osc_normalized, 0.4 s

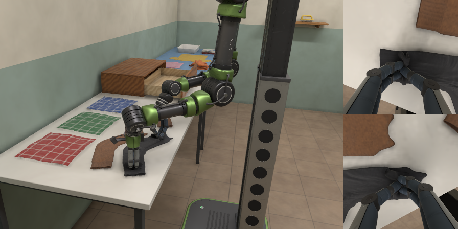R 370 90 27, 0 0 -100, -55 -84 0, 0, tips 0 -8 145, 12 2 147, -12 2 145. L 397 378 26, 0 1 -100, 41 -91 0, 0, tips 0 7 145, 12 -3 146, -12 -4 146. Base. Camera 35 1324 642, 20 -91 -37, -97 -23 3

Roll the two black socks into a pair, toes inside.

[-0.004, -0.006, -0.005, 0.000, 0.000, 0.000, 1.00, 0.000, 0.000, 0.000, 0.000, 0.000, 0.000, 0.000, 0.000, 0.000, -0.003, 0.002, -0.005, 0.000, 0.000, 0.000, 1.00, 0.000, 0.000, 0.000, 0.000, 0.000, 0.000, 0.000, 0.000, 0.000, 0.000, 0.000, 0.000]
